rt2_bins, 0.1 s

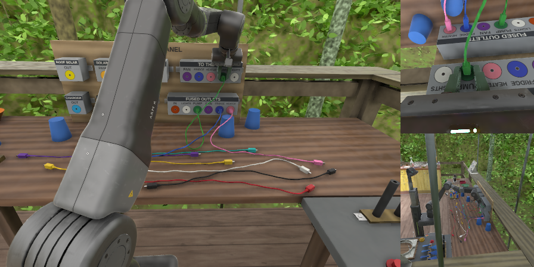R 748 -313 258, 54 -2 -84, 3 100 0, 24. Base. Camera -136 -151 443, 89 -7 -46, -7 -100 2

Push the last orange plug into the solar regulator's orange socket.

0 126 128 131 128 128 128 198 128 128 128
